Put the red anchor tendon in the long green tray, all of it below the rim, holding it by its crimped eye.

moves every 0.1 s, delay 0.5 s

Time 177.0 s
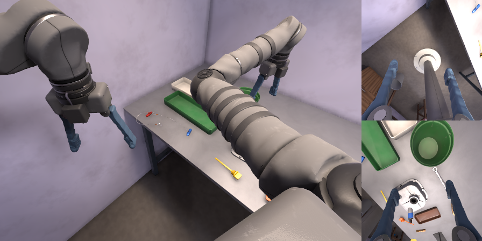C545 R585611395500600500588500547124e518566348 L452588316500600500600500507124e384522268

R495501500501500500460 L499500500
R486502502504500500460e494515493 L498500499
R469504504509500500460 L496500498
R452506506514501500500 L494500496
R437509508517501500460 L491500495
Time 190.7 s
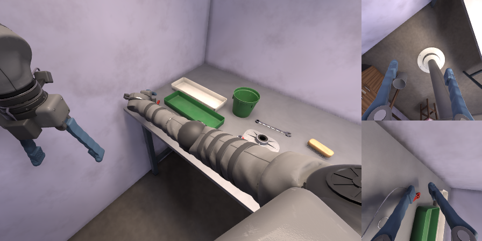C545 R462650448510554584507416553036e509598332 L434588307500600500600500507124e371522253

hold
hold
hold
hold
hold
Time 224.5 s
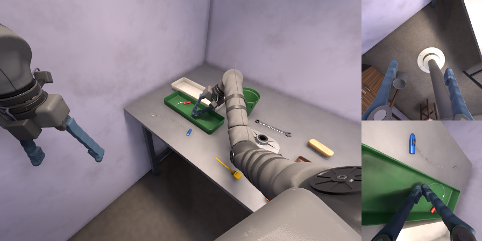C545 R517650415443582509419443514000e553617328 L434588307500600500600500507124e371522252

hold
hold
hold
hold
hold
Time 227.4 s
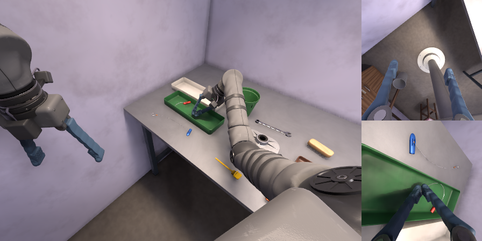C545 R517650415443582509419443514000e553617328 L434588307500600500600500507124e371522252

hold
R501500500
R506500499
R510498498
R511491498
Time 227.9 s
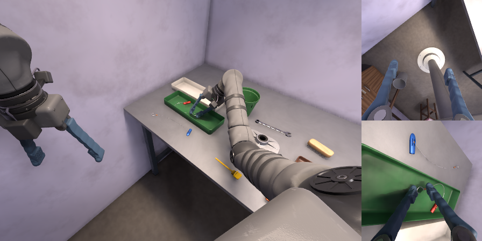C545 R517650415443582509419443514024e553617328 L434588307500600500600500507124e371522252

R510480498
R508465499e504492508
R507455500500500500536
R506452500
R505456499e519484512
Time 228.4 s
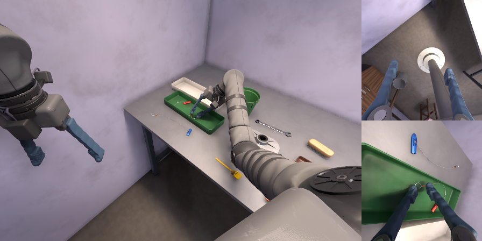C545 R519650414443582509419443514024e554618328 L434588307500600500600500507124e371522252

R505463499e524485510
R504473499
R502485500
hold
hold
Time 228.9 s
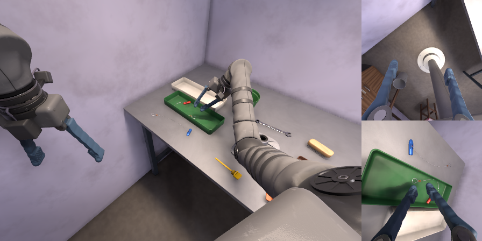C545 R522636414444582510419443514025e556615330 L434588307500600500600500507124e371522252

hold
hold
hold
hold
hold
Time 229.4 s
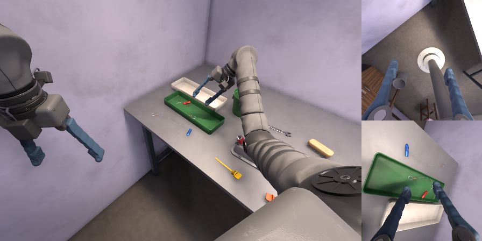C545 R523626414444582509419443514060e563610333 L434588307500600500600500507124e371522252

hold
hold
hold
hold
hold
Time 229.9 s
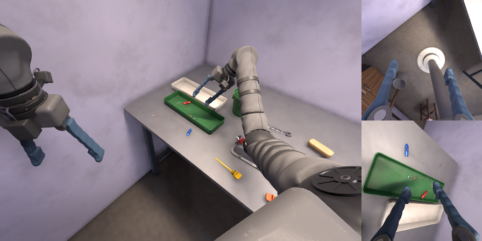C545 R523626414443582509419443514060e563610333 L434588307500600500600500507124e371522252

hold
hold
hold
hold
hold
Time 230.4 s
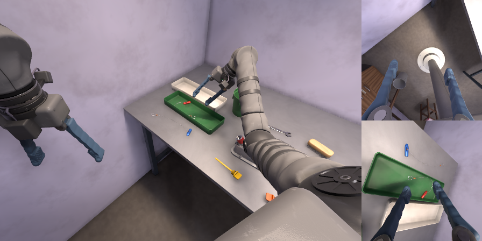C545 R523626414443582509419443514060e563610333 L434588307500600500600500507124e371522252

done
